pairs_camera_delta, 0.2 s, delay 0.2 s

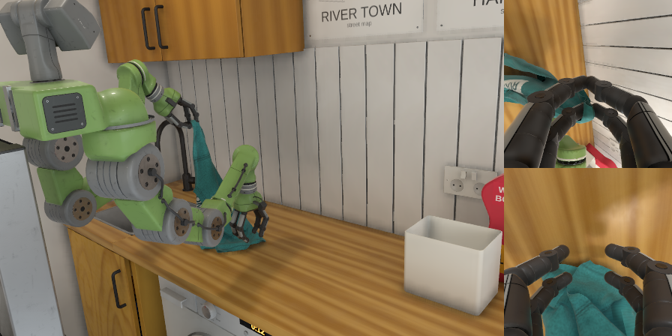R -5 212 1468, 6 95 31, -81 23 -54, 39, tips 18 -28 147, 18 27 147, -18 28 147, -18 -28 147. L -205 -155 1530, 61 49 62, 51 -84 17, 0, tips 18 3 147, 18 -6 149, -18 -5 148, -18 10 148. Base. Camera 1567, -8 -96 -27

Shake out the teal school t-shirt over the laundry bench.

R: position x=-11 y=+17 z=+17 rotation rx=-1.9 ry=+7.4 rz=+0.9 grip=+2 thumb thumb_x=+0 thumb_y=-1 thumb_z=+0 index index_x=+0 index_y=+2 index_z=+0 middle middle_x=+0 middle_y=+2 middle_z=+0 ring ring_x=+0 ring_y=-2 ring_z=+0 | L: position x=+0 y=+0 z=+0 rotation rx=+0.0 ry=+0.0 rz=+0.0 grip=+1 thumb thumb_x=+0 thumb_y=-27 thumb_z=-17 index index_x=+0 index_y=+40 index_z=-28 middle middle_x=+0 middle_y=+37 middle_z=-26 ring ring_x=+0 ring_y=-38 ring_z=-25 | base forward=+0 left=+0 turn_left=+0.0
